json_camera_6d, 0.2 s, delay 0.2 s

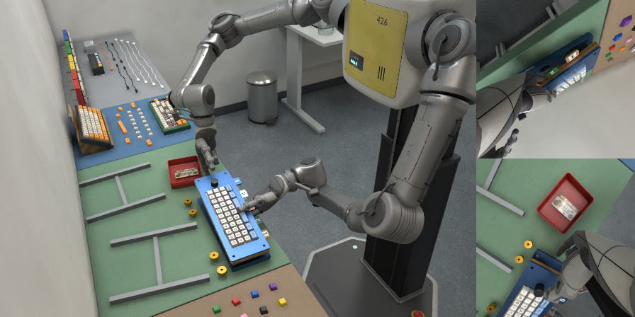R -89 42 1279, 27 92 -30, -12 34 93, 52, tips 11 4 133, 16 98 135, 7 47 80, -11 44 71. L 7 111 1133, -82 -11 -57, 44 -76 -48, 32, tips 26 -86 118, 34 -130 125, 6 -139 131, -21 -132 125. Base. Camera 854, -7 -82 -57
{"right": {"position": [-0.089, 0.042, 1.279], "rotation": [-0.956, 0.211, -0.203, -0.123, 0.340, 0.932], "gripper": 0.052, "thumb": [0.011, 0.004, 0.133], "index": [0.016, 0.098, 0.135], "middle": [0.007, 0.047, 0.080], "ring": [-0.011, 0.044, 0.071]}, "left": {"position": [0.007, 0.111, 1.133], "rotation": [0.380, 0.643, -0.665, 0.438, -0.759, -0.483], "gripper": 0.032, "thumb": [0.026, -0.086, 0.118], "index": [0.034, -0.130, 0.125], "middle": [0.006, -0.139, 0.131], "ring": [-0.021, -0.132, 0.125]}, "base": [0.000, 0.000, 0.000]}

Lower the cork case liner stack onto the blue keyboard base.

{"right": {"position": [-0.074, 0.061, 1.247], "rotation": [-0.956, 0.211, -0.202, -0.123, 0.339, 0.933], "gripper": 0.051, "thumb": [0.011, 0.004, 0.133], "index": [0.016, 0.097, 0.135], "middle": [0.007, 0.047, 0.079], "ring": [-0.010, 0.044, 0.071]}, "left": {"position": [0.007, 0.114, 1.136], "rotation": [0.379, 0.650, -0.659, 0.446, -0.752, -0.485], "gripper": 0.017, "thumb": [0.031, -0.106, 0.097], "index": [0.030, -0.109, 0.132], "middle": [0.006, -0.139, 0.131], "ring": [-0.021, -0.122, 0.130]}, "base": [0.000, 0.000, 0.000]}
